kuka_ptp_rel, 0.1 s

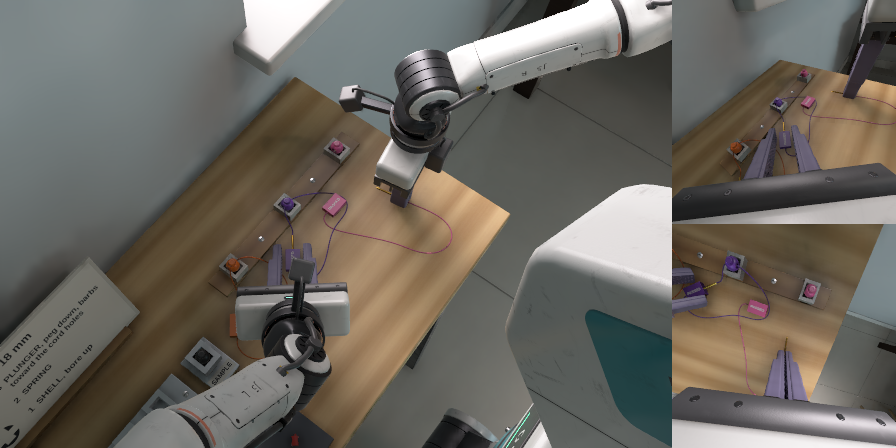R joints 114 55 -122 111 -82 74 39, 425 -274 12, 0 0 -100, 20 -98 0, 2. L joints 117 2 -137 112 13 -31 -56, 483 -104 17, 52 -57 -64, -74 -67 0, 28. Torso joints 257. Base. Camera 220 162 907, 25 -35 -90, -78 -63 2

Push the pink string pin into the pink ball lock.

R: PTP_REL {A1 0.70, A2 0.27, A3 0.51, A4 -0.04, A5 0.66, A6 1.00, A7 -1.83}
R: GRIP(0.4)
L: PTP_REL {A1 1.91, A2 0.10, A3 0.23, A4 0.63, A5 1.24, A6 0.85, A7 -0.01}
